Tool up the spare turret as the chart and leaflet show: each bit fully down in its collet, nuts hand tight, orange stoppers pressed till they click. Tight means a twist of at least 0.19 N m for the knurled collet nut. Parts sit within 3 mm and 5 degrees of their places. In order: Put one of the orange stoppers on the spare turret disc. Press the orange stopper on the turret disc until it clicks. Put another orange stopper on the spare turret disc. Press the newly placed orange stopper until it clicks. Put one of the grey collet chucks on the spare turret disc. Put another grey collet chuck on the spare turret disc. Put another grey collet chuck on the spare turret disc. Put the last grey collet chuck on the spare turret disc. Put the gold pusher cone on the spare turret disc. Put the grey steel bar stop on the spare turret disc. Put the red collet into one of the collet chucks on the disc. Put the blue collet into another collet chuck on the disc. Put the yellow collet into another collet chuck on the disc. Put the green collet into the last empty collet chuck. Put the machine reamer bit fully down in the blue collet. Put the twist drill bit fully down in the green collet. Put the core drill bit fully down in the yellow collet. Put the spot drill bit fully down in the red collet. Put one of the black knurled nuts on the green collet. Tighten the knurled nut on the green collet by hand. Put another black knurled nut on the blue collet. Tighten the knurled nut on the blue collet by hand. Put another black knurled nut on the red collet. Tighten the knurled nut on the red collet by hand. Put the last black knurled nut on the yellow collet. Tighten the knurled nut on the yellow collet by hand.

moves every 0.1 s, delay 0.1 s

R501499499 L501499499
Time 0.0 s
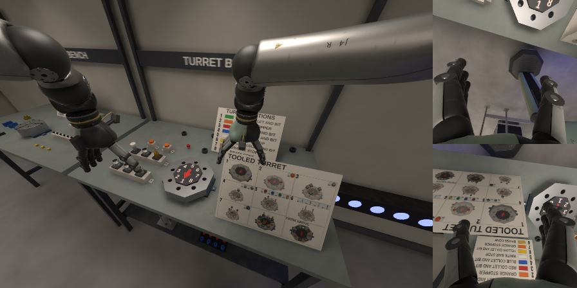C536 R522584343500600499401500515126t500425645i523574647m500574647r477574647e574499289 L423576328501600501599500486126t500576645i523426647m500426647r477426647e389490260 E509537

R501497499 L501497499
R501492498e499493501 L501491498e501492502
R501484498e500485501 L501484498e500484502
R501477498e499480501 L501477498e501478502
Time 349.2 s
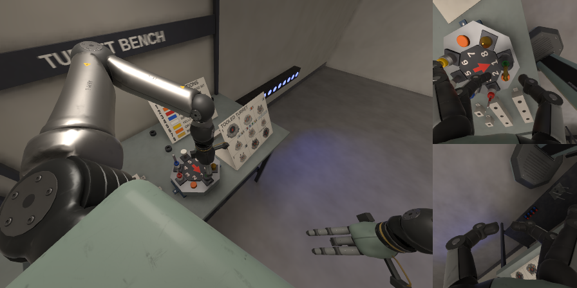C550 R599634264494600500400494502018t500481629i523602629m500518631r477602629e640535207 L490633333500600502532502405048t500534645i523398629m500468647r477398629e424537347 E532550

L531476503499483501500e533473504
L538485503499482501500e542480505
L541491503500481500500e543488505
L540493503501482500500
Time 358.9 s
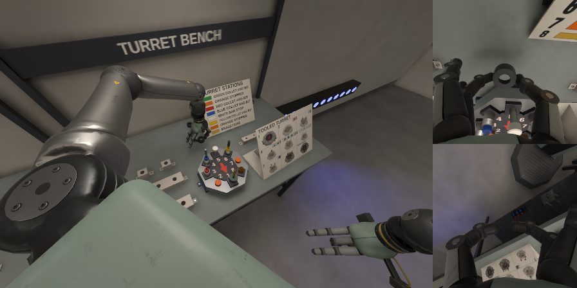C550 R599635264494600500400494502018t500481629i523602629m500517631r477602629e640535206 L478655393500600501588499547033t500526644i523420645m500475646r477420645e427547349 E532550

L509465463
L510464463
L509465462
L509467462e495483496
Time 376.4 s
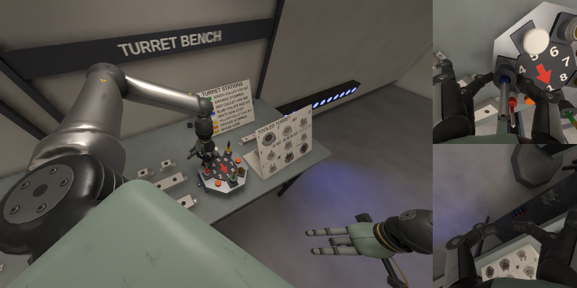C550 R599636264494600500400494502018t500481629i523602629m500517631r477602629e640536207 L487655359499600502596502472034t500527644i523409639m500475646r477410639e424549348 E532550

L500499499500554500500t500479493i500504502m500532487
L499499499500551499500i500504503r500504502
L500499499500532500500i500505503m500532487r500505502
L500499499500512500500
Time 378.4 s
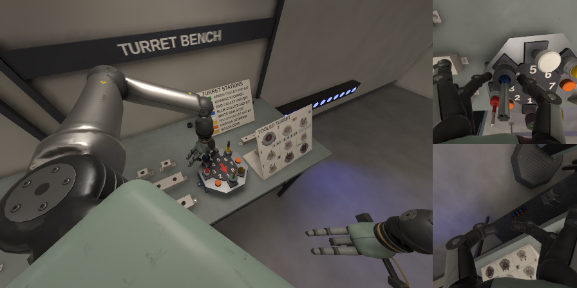C550 R599636264494600500400494502018t500481629i523602629m500517631r477602629e640536207 L487655359498600500586501551045t500532645i523405635m500469647r477404634e423551348 E532550

L500500500500449500500r500494496
L499500500501468500500i500496497
hold
L500499499500499500500r500499499
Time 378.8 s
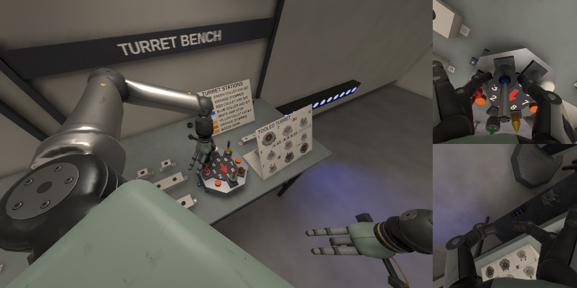C550 R599636264494600500400494502018t500481629i523602629m500517631r477602629e640536207 L487655359499600500552501586045t500532645i523398630m500469647r477399630e423552347 E532550

Li500499499
hold
L499499499t500498500m500502500
Lt500495500m500505500
L499499499500501500500m500505500
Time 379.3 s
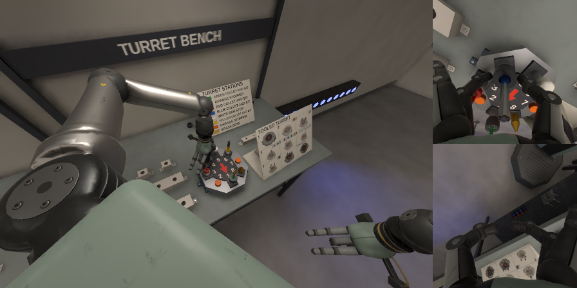C550 R599636264494600500400494502018t500481629i523602629m500517631r477602629e640536207 L487655359499600499552501585042t500531645i523399631m500471647r477399631e423552347 E532550

L500499499500504500500t500495500m500505500
L500499499500509500500t500495499i500499499m500509498r500499499
L499499499500526500500t500482494i500501501m500528489r500501501
L499499499500544500500t500472488i500505504m500542478r500505504e504494502
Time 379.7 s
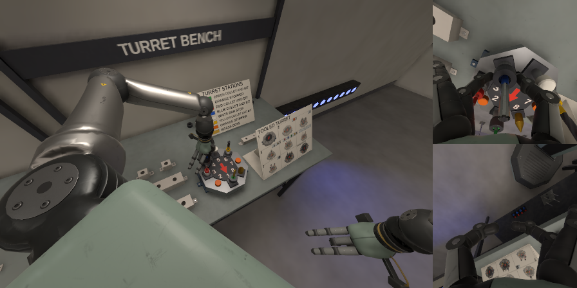C550 R599636264494600500400494502018t500481629i523602629m500517631r477602629e640536207 L487655359498600499561502579037t500528645i523399631m500474647r477399631e423552347 E532550

L499499499500553500500i500507506m500540480r500507506
L500498499500555500500t500473490i500507505m500538482r500507505
L499498499500554500500t500475491i500506505m500537483r500506505
L499498499500554500500t500476491i500507504m500536483r500507504e502492501
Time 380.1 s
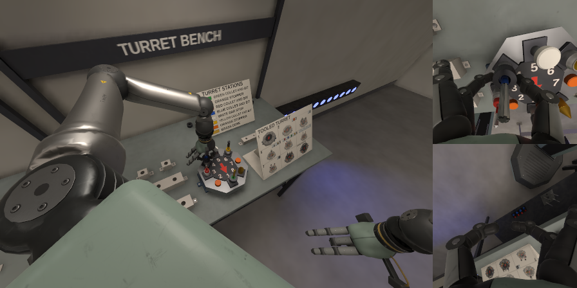C550 R599636264494600500400494502018t500481629i523602629m500518631r477602629e640536207 L487655359498600501600502503034t500527644i523408637m500475646r477407637e424549348 E532550

L499498499499554500500t500477492i500507504m500536484r500507504
L499498499499554500500i500506503m500535485r500506503
L499498499500554499500i500507504r500507504
L499498499500551499500i500507503m500534485r500507504
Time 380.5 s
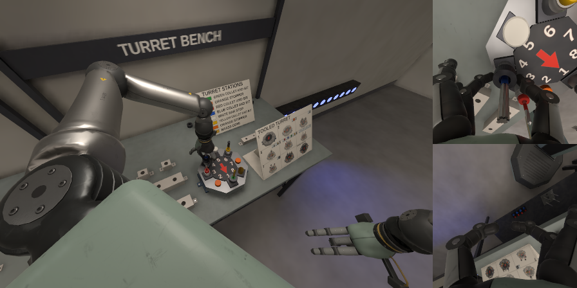C550 R599636264494600500400494502018t500481629i523602629m500518631r477602629e640536207 L487655359499600501578502437035t500527644i523415641m500475646r477415641e424548348 E532550

L499498499500532500500e504493501
L500498498500512500500t500478492i500504502
hold
hold
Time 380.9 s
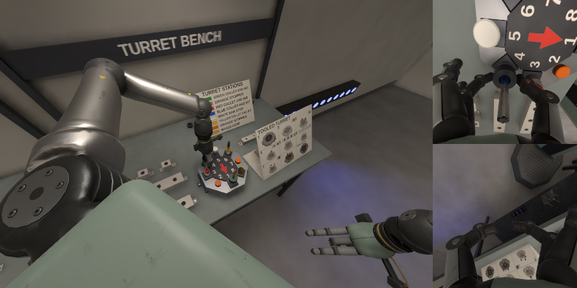C550 R599636264494600500400494502018t500481629i523602629m500518631r477602629e640536207 L487655359500600502548502412035t500527644i523421645m500475646r477421645e424546348 E532550

L500498499500499500500t500483495m500526491
L500498499500498500500t500494499m500509498
L500498498500496500500t500501500i500499499m500499500
L500498499500491500500
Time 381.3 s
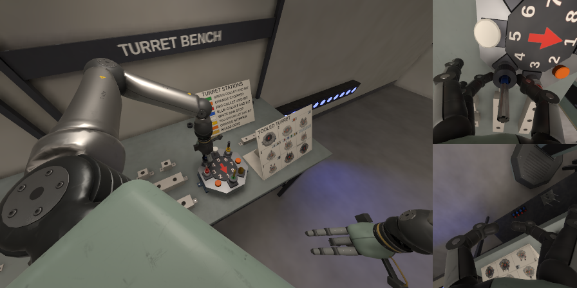C550 R599636264494600500400494502018t500481629i523602629m500517631r477602629e640536207 L487655359500600502551502414037t500528645i523422645m500473647r477421645e424546348 E532550

L499498499500474500500t500501500
L499499499500456500500m500500499
L500500499500447500500t500503500m500498500
L500500499500446500500m500498500
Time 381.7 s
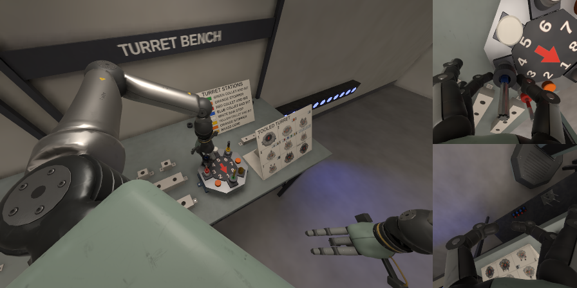C550 R599636264494600500400494502018t500481629i523602629m500517631r477602629e640536207 L487655359499600501588502453041t500530645i523421644m500472646r477421645e424548348 E532550

L500499500501445500500t500503499
L499499500501446500500t500501500i500493497m500498500r500493496e501503501
L500499499500445500500i500485492r500487492
L500499499500447500500i500484490r500483489
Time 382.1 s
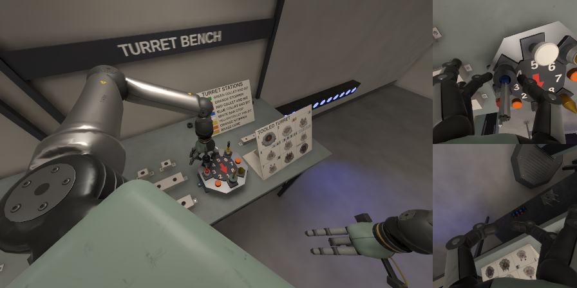C550 R599637264494600500400494502018t500481629i523602629m500517631r477602629e640536207 L487655359498600501597501524044t500532644i523417643m500470646r477417643e423550348 E532550

L499500499501447500500t500501500i500487491r500487491
L499500499501450500500i500490492r500490492
L500499499500469500500r500493495
L500499499500488500500i500496497r500495496
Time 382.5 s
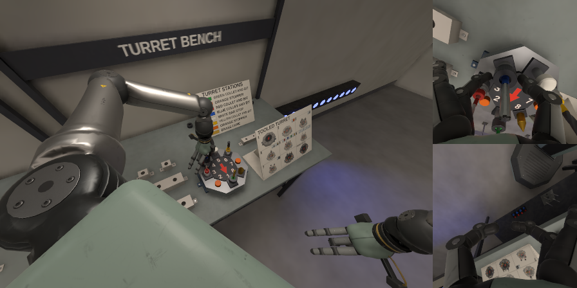C550 R599637264494600500400494502018t500481629i523602629m500518631r477602629e640536207 L487656359499600499553501585046t500533645i523400631m500469646r477400631e423553347 E532550

Li500498498
Li500499499
Lt500499500m500502500
L499499499500501500500t500496500m500505500
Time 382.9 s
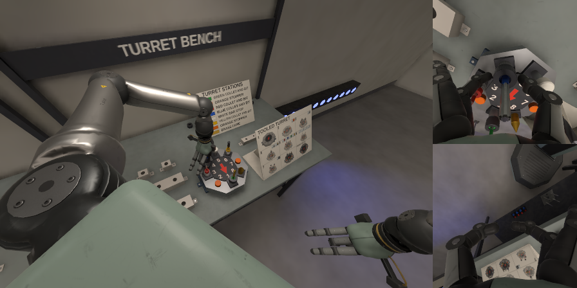C550 R599637264494600500400494502018t500481629i523602629m500517631r477602629e640536207 L487656359499600500552501586046t500533645i523400632m500469646r477398629e422553347 E532550

L499499499500502500500e502497501
L499499499500504500500t500496500m500505500e504496502
L500499499500509500500t500501500m500501500
L500499499500526500500t500488497i500498498m500519494r500502502
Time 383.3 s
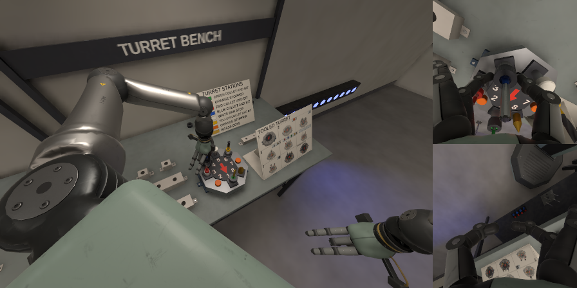C550 R599636264494600500400494502018t500481629i523602629m500517631r477602629e640536207 L487655359499600500556501583039t500530645i523401632m500473647r477398629e423551347 E532550

L499499499500544500500t500475491i500501501m500537483r500506505
L499499500500552500500t500469488i500504503m500544477
L500499500500554500500t500469487i500506504m500544475r500506505e503494502
L500499500500555500500t500472488i500506505m500542477r500506505
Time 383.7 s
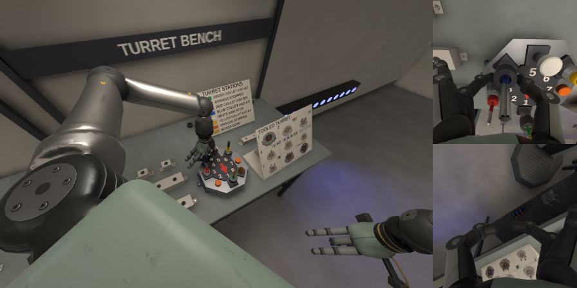C550 R599636264494600500400494502018t500481629i523602629m500518631r477602629e640536207 L487655359498600500595501532034t500527644i523404635m500475646r477403634e423551348 E532550

L500499500500554500500t500474490i500507504m500540480r500507505
L500499499500554500500t500476490i500507504m500538481r500507505e503493501
L500499499500554500500t500476491i500507504m500537482
L500499499499554500500t500477492i500507504r500505503
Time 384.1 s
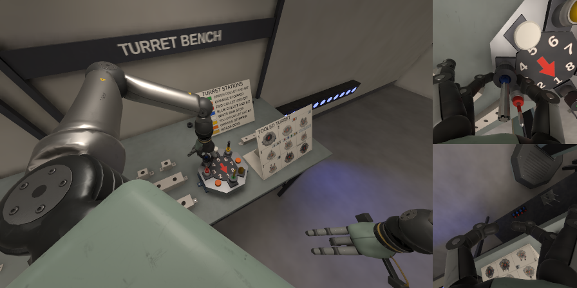C550 R599636264494600500400494502018t500481629i523602629m500517631r477602629e640536207 L487655359499600502583502444034t500527644i523414641m500475646r477411640e424547348 E532550

L500499499499550500500i500507504m500536483r500503502
L500499499500531500500r500503502
L500499499500512500500t500478492r500502501
hold
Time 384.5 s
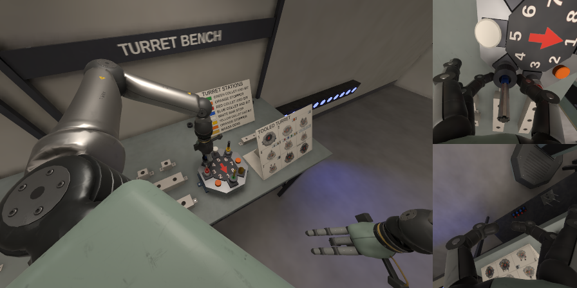C550 R599636264494600500400494502018t500481629i523602629m500517631r477602629e640536207 L487655359499600502548502412034t500527644i523420644m500475646r477414642e424546348 E532550

hold
L500499499500499500500t500483494m500528489
L500499499500498500500t500494499m500510498
L500499498500496500500t500501500m500500501
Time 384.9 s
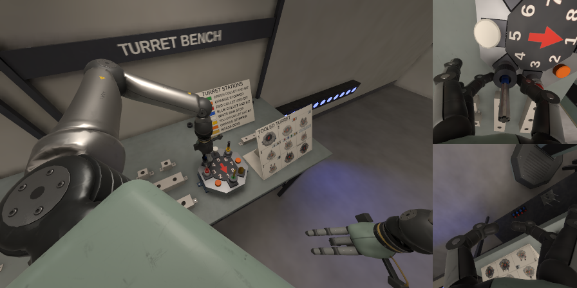C550 R599636264494600500400494502018t500481629i523602629m500517631r477602629e640536207 L487655360499600502549502413035t500528644i523420645m500475646r477415642e424546348 E532550

L500499498500491500500m500499500
L500499499500474500500e502499501
L500500499500455500500t500501500m500501499
L500499499501448500500t500503500m500499499
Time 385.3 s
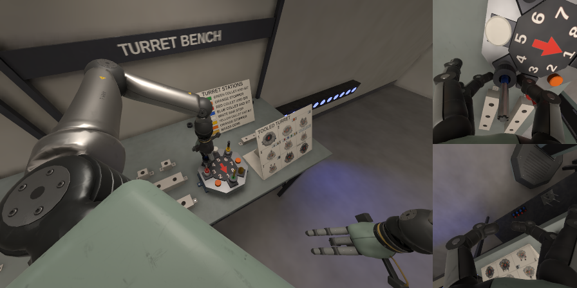C550 R599636264494600500400494502018t500481629i523602629m500518631r477602629e640536207 L487655359499600501578502438039t500529644i523420645m500472647r477415642e424547348 E532550

L499499499501447500500
L500499499501446499500t500502500m500499500
L499500499500445500500t500500499e500505500
L500499500500446500500t500500501i500490494m500498500r500492495
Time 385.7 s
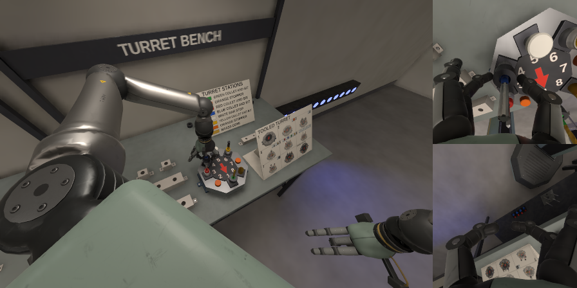C550 R599636264494600500400494502018t500481629i523602629m500517631r477602629e640536207 L487655359499600501600501503043t500532644i523420645m500471646r477415642e423549348 E532550

L500499500501446500500i500487492r500489493
L500500499501446500500t500501501i500486492r500489492e500505500
L500499499500450500500i500488492r500492494
L499499499500468500500i500490492r500493494
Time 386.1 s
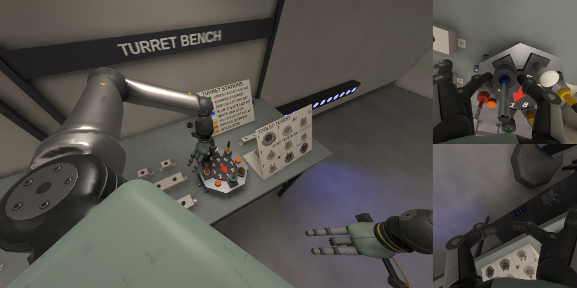C550 R599636264494600500400494502018t500481629i523602629m500517631r477602629e640536207 L487655359499600500567501575045t500532645i523406636m500470646r477405636e423552347 E532550

hold
Li500496496r500496496
Li500497498r500497497
Lt500498500m500501501
Lt500495500m500504501
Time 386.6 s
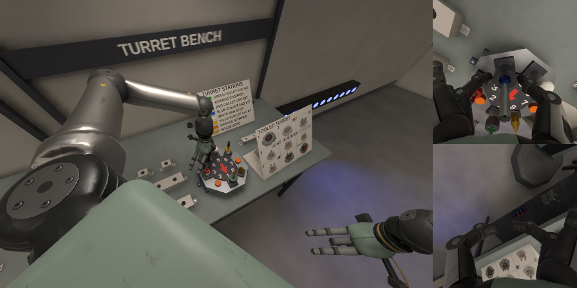C550 R599636264494600500400494502018t500481629i523602629m500517631r477602629e640536207 L487655359499600500552501585045t500532645i523397629m500470646r477401632e423552347 E532550

L500499499500501500500
L500499499500504500500t500495500m500505500
L500500499500509500500t500494498i500501501m500509497r500497497
L499500499500526500500t500483494i500504503m500527489r500499499
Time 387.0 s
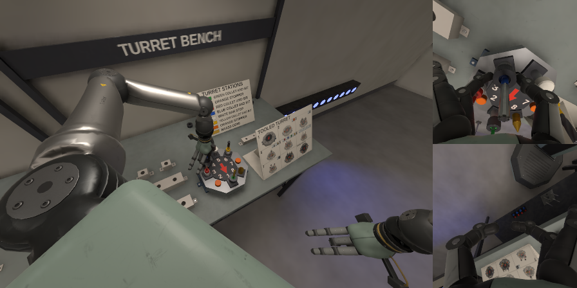C550 R599636264494600500400494502018t500481629i523602629m500517631r477602629e640536207 L487655359499600500558501582037t500528645i523397629m500473647r477401632e423552347 E532550

L499499499500544500500t500473489i500506505m500540480r500503502e503495501
L499499499500552500500i500506505m500538481r500505504
L500499499500554500500t500474490i500506505m500538482r500505504
L499498499500554500500i500506505m500537483r500503502e503493501
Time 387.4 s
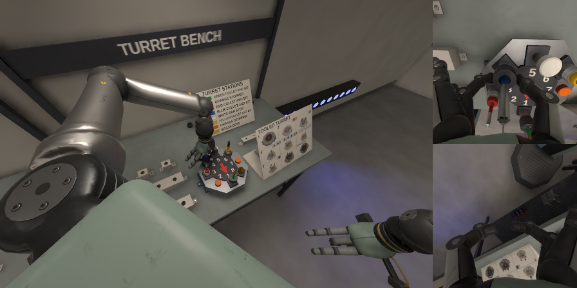C550 R599636264494600500400494502018t500481629i523602629m500517631r477602629e640536207 L487655359498600501594501533034t500526644i523403634m500475646r477407638e423551348 E532550

L499498499499555500500t500476491i500507505r500502501
L499499499499554500500i500506504m500536484r500502501
L499499499500554500500r500504502e503493501
L499499499500554500500i500504502m500535485r500505503
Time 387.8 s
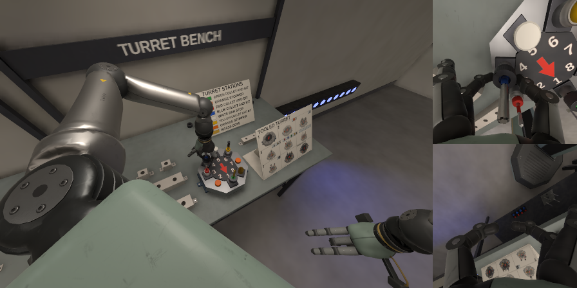C550 R599636264494600500400494502018t500481629i523602629m500517631r477602629e640536207 L487655359499600501589502454034t500526644i523411640m500475646r477411640e424548348 E532550

L499499499500551500500t500477492i500504502r500505503
L499499499500531500500i500504502r500505503
L499499499500511500500i500505502
hold
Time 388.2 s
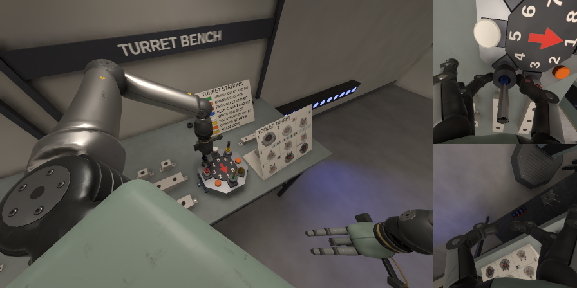C550 R599636264494600500400494502018t500481629i523602629m500517631r477602629e640536207 L487655359499600502548502412034t500526644i523417643m500475646r477417643e424546348 E532550

Li500505502m500534486
Lt500483494m500527490
Lt500494499i500499500m500509498
L499499499500499500500t500501500i500497499m500500501
L499499499500497500500m500499500
L499499499500491500500
